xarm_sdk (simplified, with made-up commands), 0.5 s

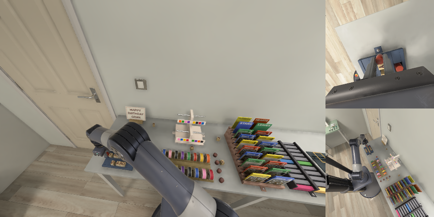R 337 562 45, 0 8 -100, 100 -2 0, 20. Base. Camera 25 164 729, 76 7 -65, 10 -100 0
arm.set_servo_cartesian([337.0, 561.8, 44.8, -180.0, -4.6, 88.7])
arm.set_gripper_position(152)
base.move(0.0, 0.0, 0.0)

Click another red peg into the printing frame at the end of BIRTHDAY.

arm.set_servo_cartesian([336.2, 545.8, 45.0, -180.0, -4.6, 88.7])
arm.set_gripper_position(0)
base.move(0.1, 0.1, 0.0)
